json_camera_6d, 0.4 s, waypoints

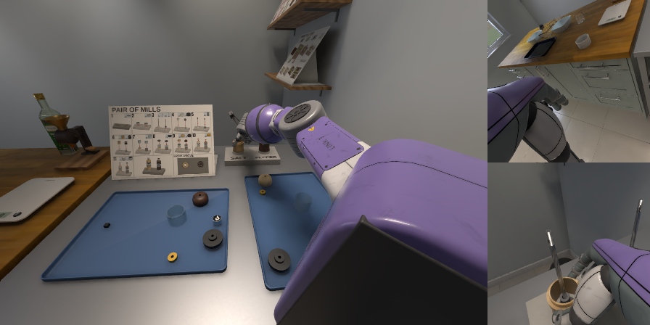R -23 -97 851, -50 45 74, 64 -39 66, 30, tips 15 16 124, 15 79 125, 7 44 63, -10 43 56. L -499 344 -178, 0 86 51, 78 32 -53, 96, tips 15 12 123, 21 -106 124, 4 -106 125, -13 -107 122. Base. Head -52 31. Camera 1340, 0 -86 -51
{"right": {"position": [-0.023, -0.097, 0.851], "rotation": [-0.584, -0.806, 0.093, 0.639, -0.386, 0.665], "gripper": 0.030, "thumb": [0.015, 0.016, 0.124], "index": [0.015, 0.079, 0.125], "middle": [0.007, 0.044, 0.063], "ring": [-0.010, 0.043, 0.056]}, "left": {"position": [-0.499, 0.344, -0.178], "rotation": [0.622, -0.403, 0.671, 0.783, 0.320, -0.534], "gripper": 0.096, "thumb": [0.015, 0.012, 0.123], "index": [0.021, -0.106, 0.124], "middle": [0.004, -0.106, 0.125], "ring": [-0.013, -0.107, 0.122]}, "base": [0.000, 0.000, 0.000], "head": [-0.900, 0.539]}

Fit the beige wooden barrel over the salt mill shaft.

{"right": {"position": [-0.023, -0.096, 0.851], "rotation": [-0.584, -0.806, 0.093, 0.640, -0.387, 0.664], "gripper": 0.029, "thumb": [0.015, 0.016, 0.124], "index": [0.015, 0.079, 0.125], "middle": [0.007, 0.045, 0.063], "ring": [-0.010, 0.043, 0.056]}, "left": {"position": [-0.499, 0.344, -0.178], "rotation": [0.622, -0.403, 0.671, 0.783, 0.320, -0.534], "gripper": 0.096, "thumb": [0.015, 0.012, 0.123], "index": [0.021, -0.106, 0.124], "middle": [0.004, -0.106, 0.125], "ring": [-0.013, -0.107, 0.122]}, "base": [0.000, 0.000, 0.000], "head": [-0.898, 0.539]}
